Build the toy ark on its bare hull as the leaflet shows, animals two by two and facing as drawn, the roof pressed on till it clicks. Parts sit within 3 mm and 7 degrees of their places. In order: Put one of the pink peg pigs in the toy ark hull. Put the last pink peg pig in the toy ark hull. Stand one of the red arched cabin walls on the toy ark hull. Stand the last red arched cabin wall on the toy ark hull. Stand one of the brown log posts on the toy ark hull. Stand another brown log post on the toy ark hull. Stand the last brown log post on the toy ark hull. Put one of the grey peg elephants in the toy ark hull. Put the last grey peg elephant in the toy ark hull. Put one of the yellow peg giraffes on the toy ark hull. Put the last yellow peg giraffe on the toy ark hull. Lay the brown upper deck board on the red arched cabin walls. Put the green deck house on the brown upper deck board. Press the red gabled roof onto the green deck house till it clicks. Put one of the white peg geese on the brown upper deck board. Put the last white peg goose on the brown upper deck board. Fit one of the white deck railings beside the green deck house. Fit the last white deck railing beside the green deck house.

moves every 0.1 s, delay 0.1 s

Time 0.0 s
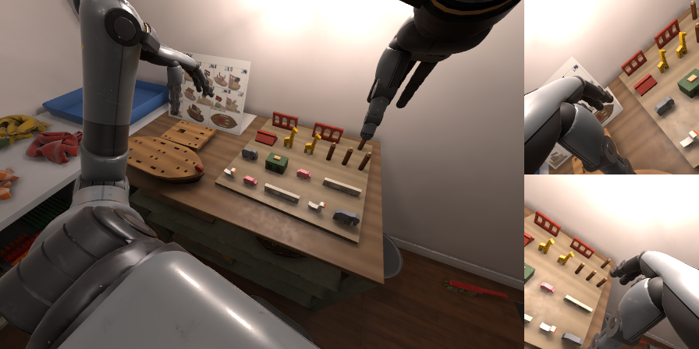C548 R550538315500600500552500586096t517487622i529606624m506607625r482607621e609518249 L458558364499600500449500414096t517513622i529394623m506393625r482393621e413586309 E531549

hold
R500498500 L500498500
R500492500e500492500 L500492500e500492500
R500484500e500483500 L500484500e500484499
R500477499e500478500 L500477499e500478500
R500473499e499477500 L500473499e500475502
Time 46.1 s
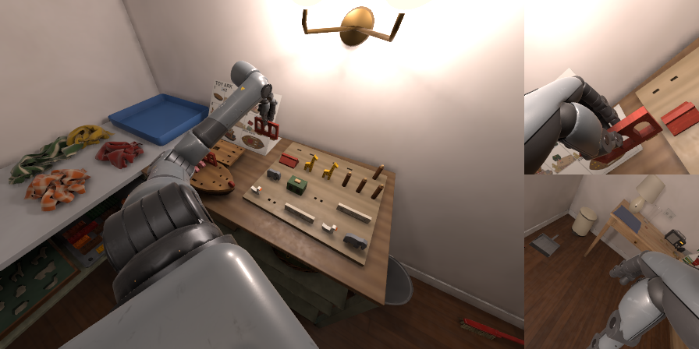C545 R645569201500600500586500449096t517487622i529606623m506607625r482607621e582526135 L503595417500600500445500416005t516465623i524443625m506442625r487458557e441586332 E552546

L448498486
L448498484
L449498482
L449498479499499500500
L450499477
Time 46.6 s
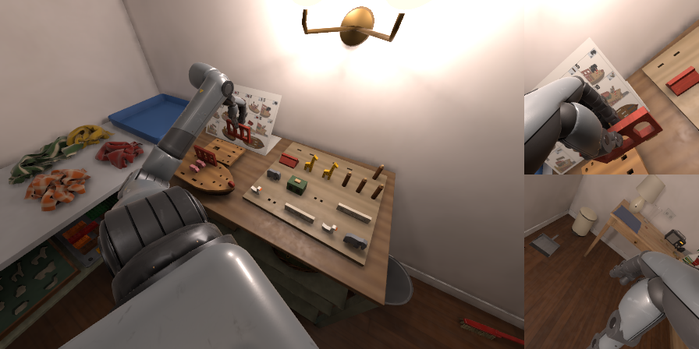C545 R645569201500600500586500449096t517487622i529606623m506607625r482607621e582526135 L475594408500600500445501416005t516465623i524443625m506442625r487458557e428592318 E552546

L451499476
L452500475
L453501473
L453505473
L454510472
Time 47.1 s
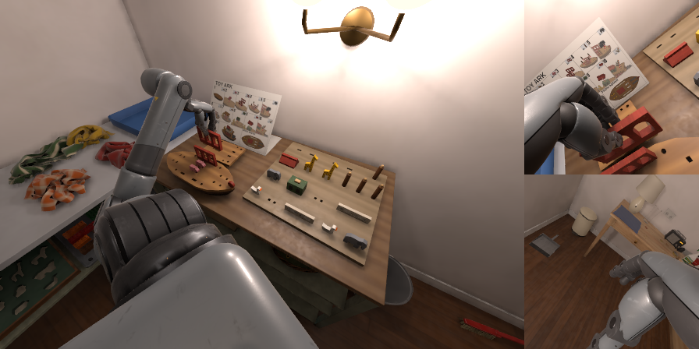C545 R645569201500600500586500449096t517487622i529606623m506607625r482607621e582526135 L451593395500600501445501416005t516465623i524443625m506442625r487458557e421596306 E552546

L457518473
L460526474499499501500
L467531478
L476534484
L486532491
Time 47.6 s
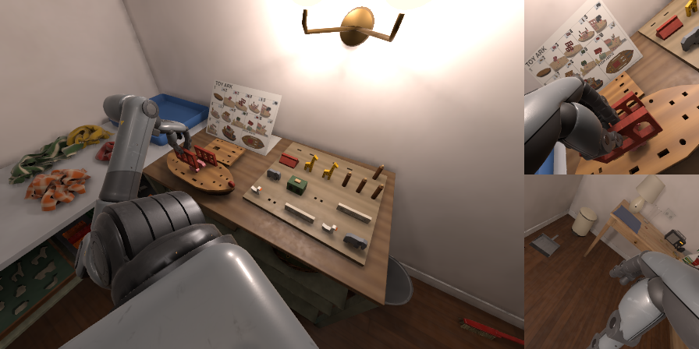C545 R645569201500600500586500449096t517487622i529606623m506607625r482607621e582526135 L429608381500600500446500416005t516465623i524443625m506442625r487458557e420604285 E552546

L493527495
L498517498
hold
hold
hold
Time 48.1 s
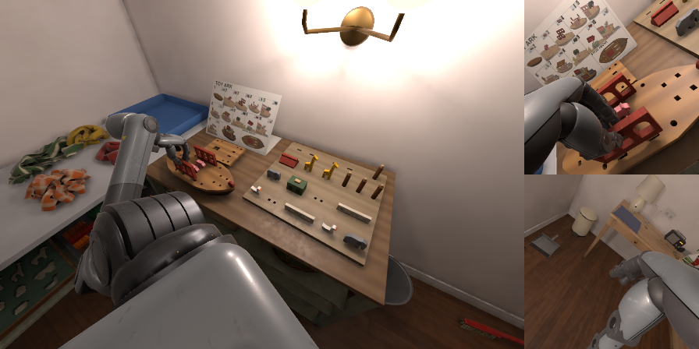C545 R645569201500600500586500449096t517487622i529606623m506607625r482607621e582526135 L428616380500600500446499416005t516465623i524443625m506442625r487458557e421606281 E552546

Lt508465483m500518490r500499499
L500500500
L499502500501500499500
L499504500502499498500
L500504500
L500504500501499499500
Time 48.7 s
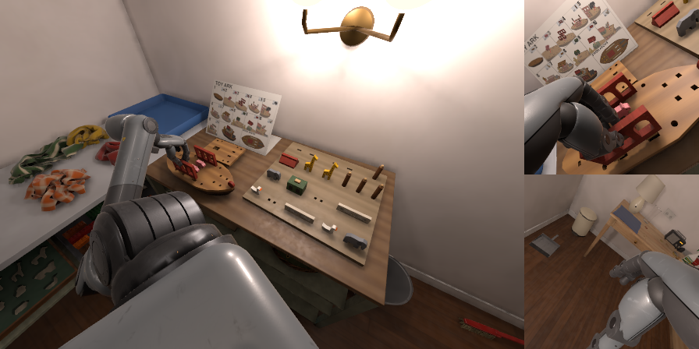C545 R645569201500600500586500449096t517487622i529606623m506607625r482607621e582526135 L427617380501600501447501415005t517465624i524443625m506443624r486457556e422607280 E552546

L500504500501499499500
L500504500
L500503500t505464482m500516490
L500504499
L500505499
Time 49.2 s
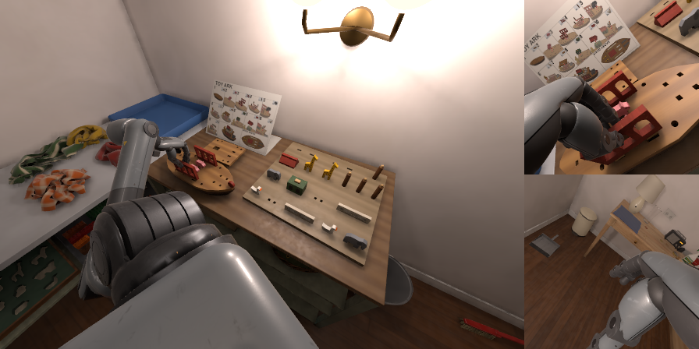C545 R645569201500600500586500449096t517487622i529606623m506607625r482607621e582526135 L427618380502600502448503415005t517465624i524443625m506443624r486457556e423608279 E552546

L500500500
hold
hold
hold
hold
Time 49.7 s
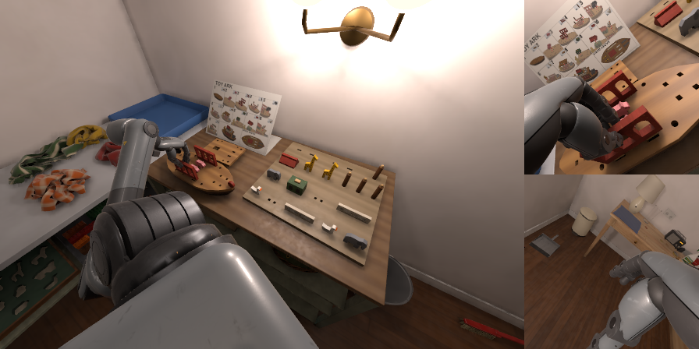C545 R645569201500600500586500449096t517487622i529606623m506607625r482607621e582526134 L427618380502600502448503415005t516465624i524443625m506443624r486457556e423608279 E552546

hold
hold
L499499500
L499498500
L500498500500501501500
L500499499499503501500
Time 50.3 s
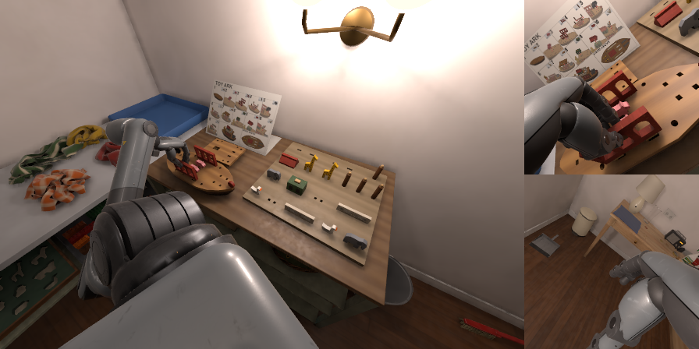C545 R645569201500600500586500449096t517487622i529606623m506607625r482607621e582526135 L427618380502600502447503415005t516465624i524443625m506443624r486457556e422607280 E552546

L500501499
L500503500
L500504500
L500503500
L500503500
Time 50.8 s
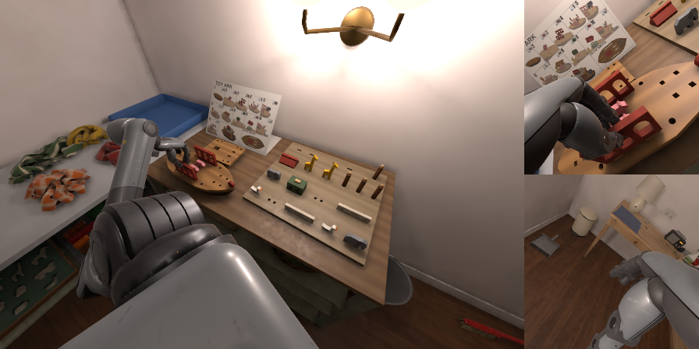C545 R645569201500600500586500449096t517487622i529606623m506607625r482607621e582526135 L427619379501600501445502416005t516465624i524443625m506443624r486457556e422607280 E552546

L500503500
L500504500
L500504500
hold
hold
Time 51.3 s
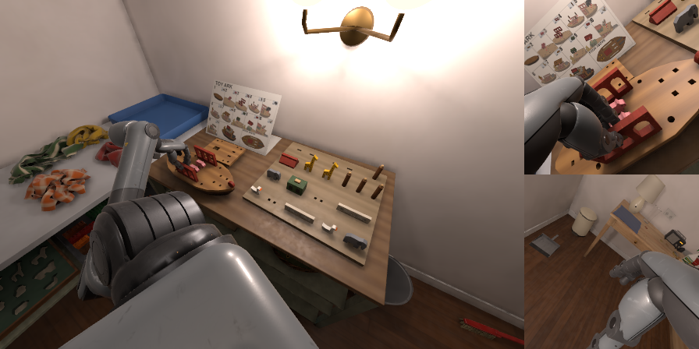C545 R645569201500600500586500449096t517487622i529606623m506607625r482607621e582526135 L427621380501600501445502416005t516465624i524443625m506443624r486457556e423608279 E552546

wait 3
L501501500
hold
hold
L500502499t505469486i498520491m500514492
Lt502487496i499509497m500506497
Lt500501500i500499500m500499500
Lt500501500i500499500
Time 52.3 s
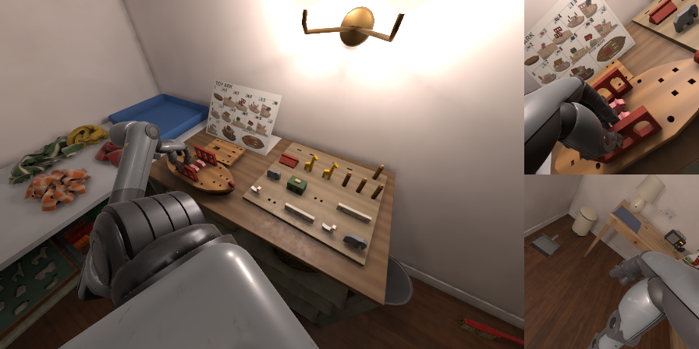C545 R645569201500600500586500449096t517487622i529606623m506607625r482607621e582526135 L427621380501600501445502416007t516466624i524443626m506442624r486457556e423608279 E552546

Lt500501500i500498500m500498500
Lt500501500i500498500m500498500
Lt500504500i500495500m500496500
Lt501504499i501494499m500495500r500501505
Lt501502500i500497499m500497500r500503506
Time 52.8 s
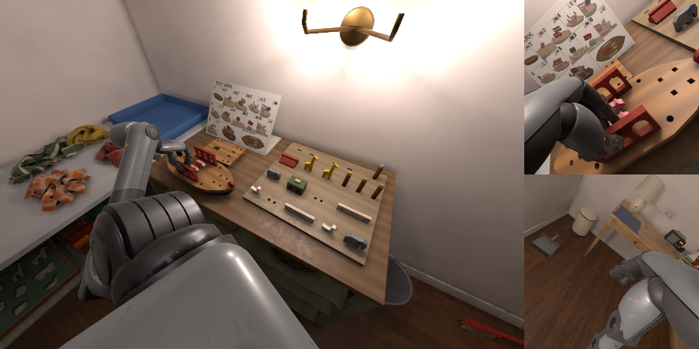C545 R645569201500600500586500449096t517487622i529606623m506607625r482607621e582526135 L427622379501600501445502416015t516469624i525438626m506438624r486457556e423608279 E552546

Lr500502507
L501494501m500501500r500501505
L501482501r500500504
L510475505t500505500i500495500m500495500
L524475512t500506500i501494500m500493500
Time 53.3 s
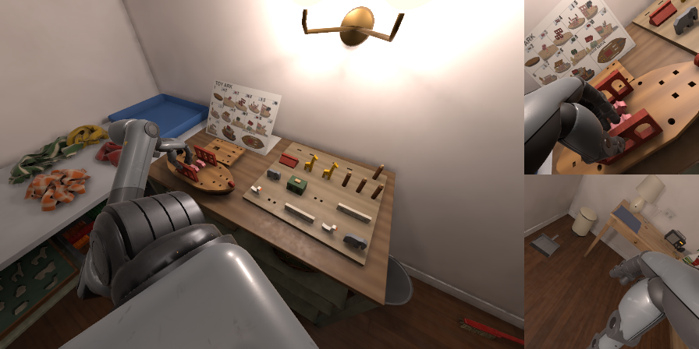C545 R645569201500600500586500449096t517487622i529606623m506607625r482607621e582526135 L428617380501600501445502416018t517471624i525436625m506436624r487460566e421606281 E552546

L537481517r500500501
L546490521t500503500
L550497522
L550499521500500500500
L550500520
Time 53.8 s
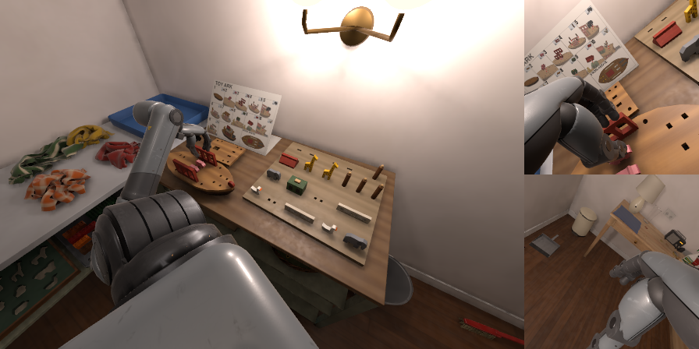C545 R645569201500600500586500449096t517487622i529606623m506607625r482607621e582526134 L451610390501600501445501416030t517477624i526430625m506430624r487460567e424606295 E552546

L551500519
L552501518
L552501516
L553501513
L553501511500500500500
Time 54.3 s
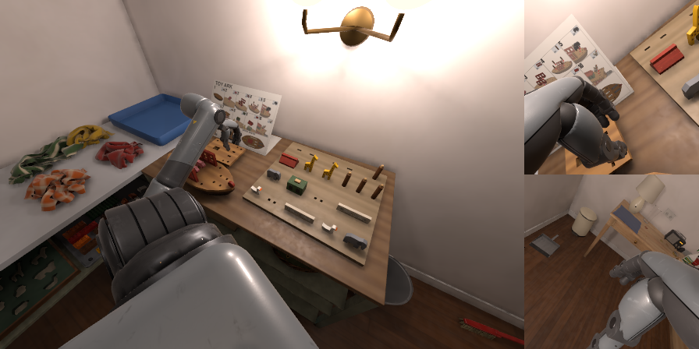C545 R645569201500600500586500449096t517487622i529606623m506607625r482607621e582526134 L479610400501600500446501416031t516477624i526430625m506429624r487460567e433605310 E552546

L554502509
L554502507
L554501503
L555501500
L554502497
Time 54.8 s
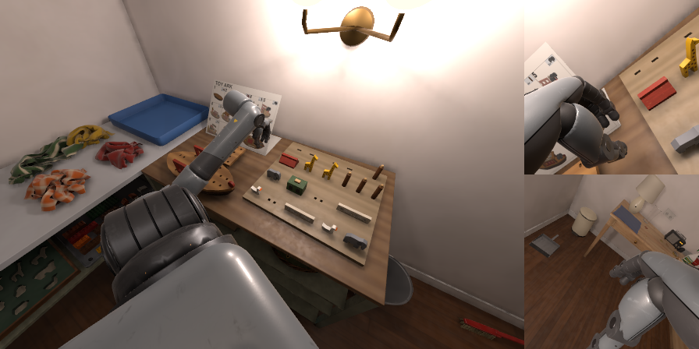C545 R645569201500600500586500449096t517487622i529606623m506607625r482607621e582526134 L506611404500600500446500416031t516477624i526430625m506429624r487460567e443604320 E552546

L554501495
L554501492500500500500
L554501489
L553502487
L552501485
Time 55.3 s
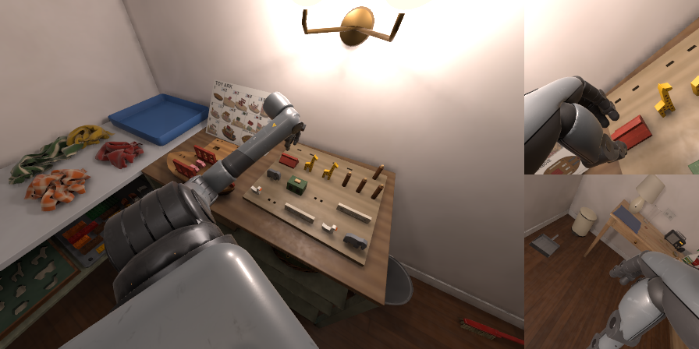C545 R645569201500600500586500449096t517487622i529606623m506607625r482607621e582526135 L539612400500600500446500416031t516477624i526430625m506429624r487460567e464603330 E552546

L552501482
L551501481
L550502480500501500500
L550501478
L549502477
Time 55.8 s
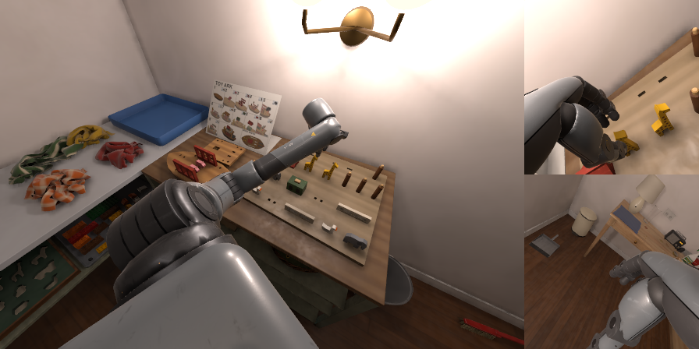C545 R645569201500600500586500449096t517487622i529606623m506607625r482607621e582526135 L567614390500600499446499416031t516477624i526430625m506429624r487460567e483602331 E552546

L549503477
L544507479501500500500
L536515482
L524521487
L511522494
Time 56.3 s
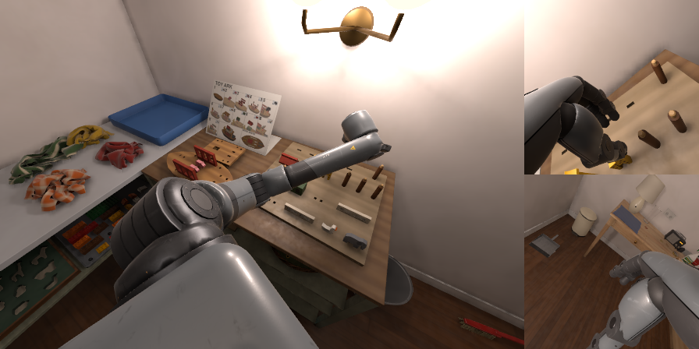C545 R645569201500600500586500449096t517487622i529606623m506607625r482607621e581526135 L591619379499600500446499416031t517477624i526430625m506429624r487460567e498601328 E552546

L503516499
hold
hold
L500500500
hold
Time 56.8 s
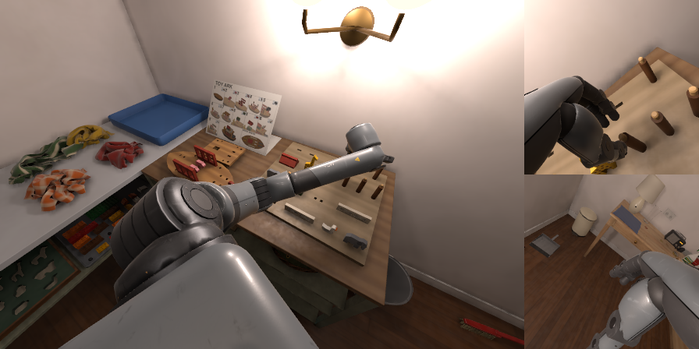C545 R645569201500600500586500449096t517487622i529606623m506607625r482607621e582526135 L593624378500600500446500416031t517477624i526430625m506429624r487460567e499602327 E552546

L499506499
L498515498499500500500
L498521499t500492500i499506500m500505500
L499520500t500487500i499511500m500511500
L500514499i499511500m500512500
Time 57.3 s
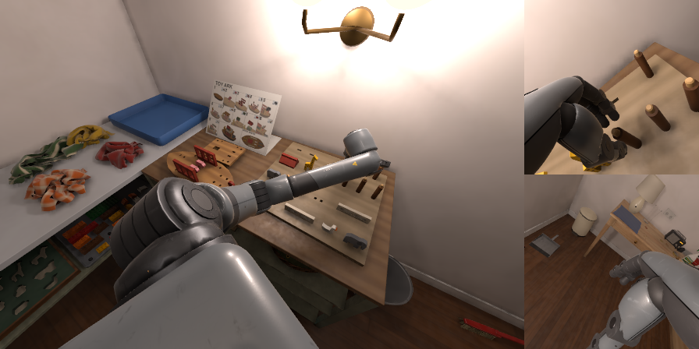C545 R645569201500600500586500449096t517487622i529606623m506607625r482607621e582526135 L592631378500600499446499416024t516473624i525433625m506432625r487460567e497605325 E552546

Lt500494500i499506500m500505500
Lt501498499i500502499
L500501500t501491497i500504498m500502498r500500499
Lt502485494i499507497m500506497r500500497
Lt502484494
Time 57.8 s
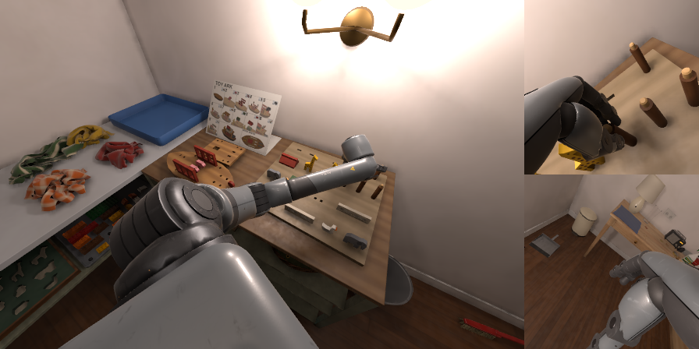C545 R645569201500600500586500449096t517487622i529606623m506607625r482607621e582526135 L592634378500600499446499416010t517466624i525439625m506439624r487460566e497605325 E552546

Lt501488496m500505498r500500497
Lr500500497
Lr500500497
Lr500500497
hold
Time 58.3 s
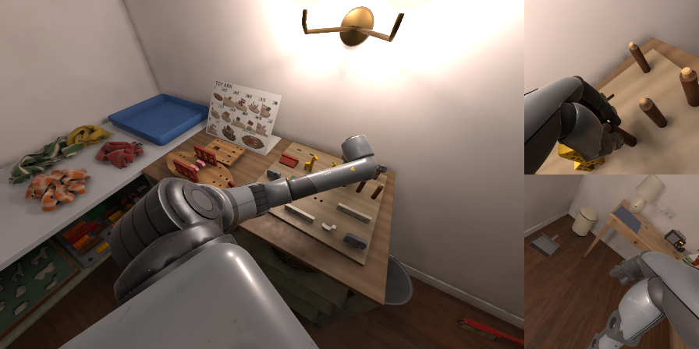C545 R645569201500600500586500449096t517487622i529606623m506607625r482607621e582526135 L592634377500600499446499416009t516465623i525439624m506439624r487460561e497605325 E552546

L499495500r500499497
L499486500
L498475501e500492508
L495465503500499500500r500499498
L491457506
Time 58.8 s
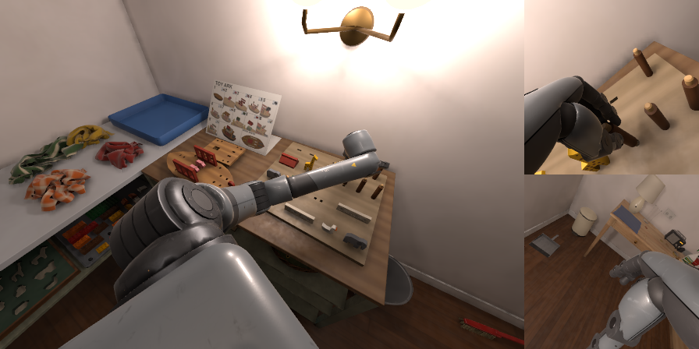C545 R645569201500600500586500449096t517487622i529606623m506607625r482607621e582526135 L591626378500600500446500416009t516465623i525439624m506439624r487459558e497603327 E552546

L487452507m500506497r500499499
L481452510t502487496i499508498
L476455513t502485495m500507497
L467466518t502483494i499509497m500508497
L458481522
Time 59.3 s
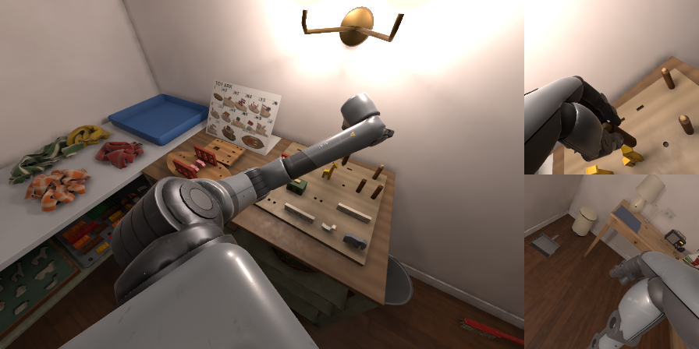C545 R645569201500600500586500449096t517487622i529606623m506607625r482607621e582526135 L581601383500600500446500416009t516465623i525440625m506439624r486457557e494597333 E552546

L453492523
L451496524
L451498523
L451499521
L450499520
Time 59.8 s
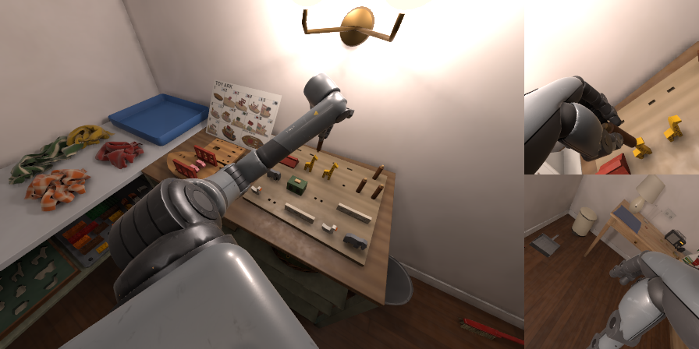C545 R645569201500600500586500449096t517487622i529606623m506607625r482607621e582526134 L558597394500600500446500416009t516465623i525440624m506439624r486457557e480598335 E552546

L449499520
L448499518
L448499516
L447498514
L447498511
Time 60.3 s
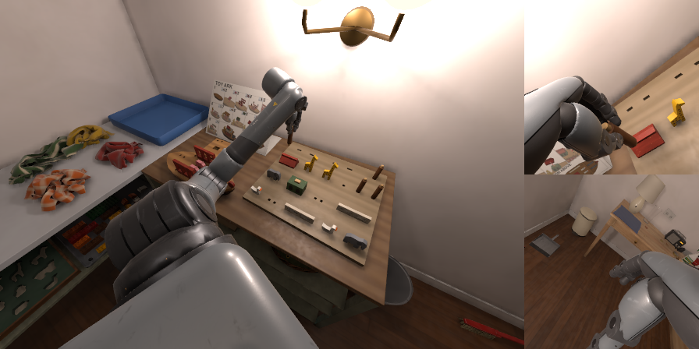C545 R645569201500600500586500449096t517487622i529606623m506607625r482607621e582526134 L526596405500600500446500416009t516465623i525440624m506439624r486457557e460600332 E552546

L447499509
L446499507
L446499505
L446499502
L446498500
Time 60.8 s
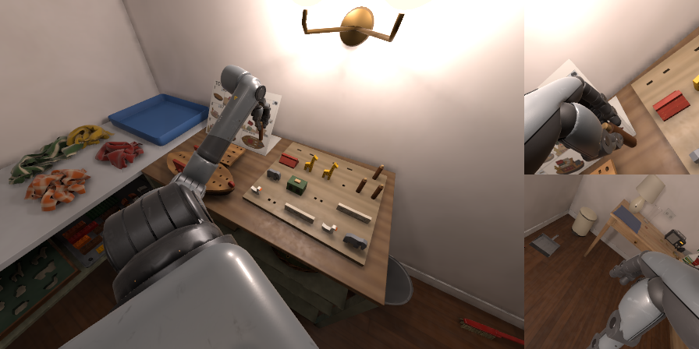C545 R645569201500600500586500449096t517487622i529606623m506607625r482607621e582526135 L500596409500600500446500416009t516465623i525440624m506439624r486457557e449600327 E552546

L446498498
L446499495
L446499493
L447499491
L447499490
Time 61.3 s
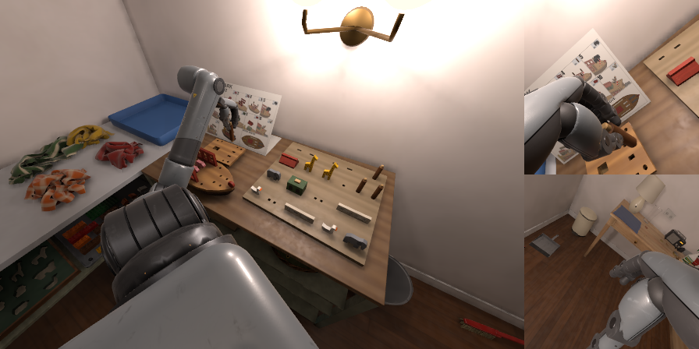C545 R645569201500600500586500449096t517487622i529606623m506607625r482607621e582526135 L467595407500600500446500416009t516465623i525440624m506439624r486457557e437601318 E552546

L447499488
L447499487500499500500
L448500485
L449500484
L448502484e479493483
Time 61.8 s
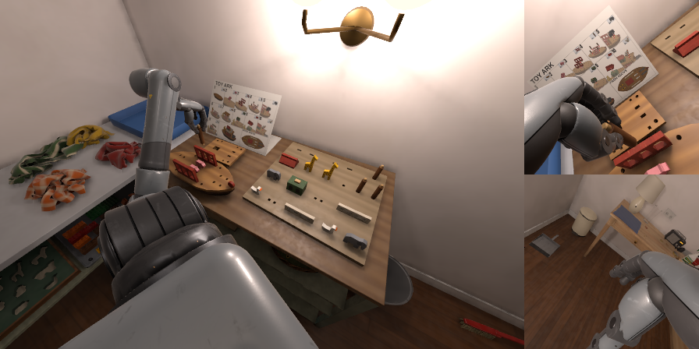C545 R645569201500600500586500449096t517487622i529606623m506607625r482607621e582526135 L438594399500600501446501416009t516465623i525440624m506439624r486457557e429601310 E552546

L448504483e475490480
L452510484e482494481
L459521486
L472532490
L488539495
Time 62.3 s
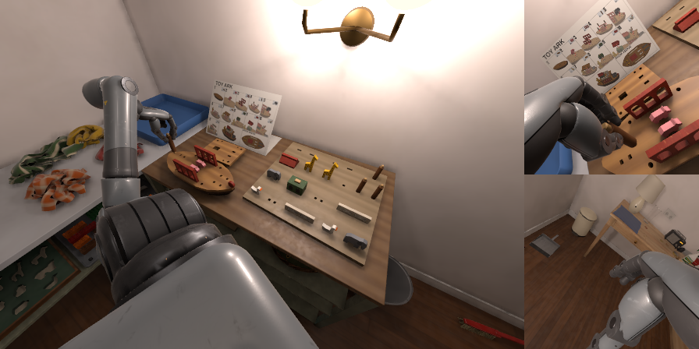C545 R645569201500600500586500449096t517487622i529606623m506607625r482607621e582526135 L412601391500600500446500416009t516465623i525440624m506439624r486457557e422600300 E552546

L498537499
L501529500
L501518499
L500507500t503484495i499509497
L500501500
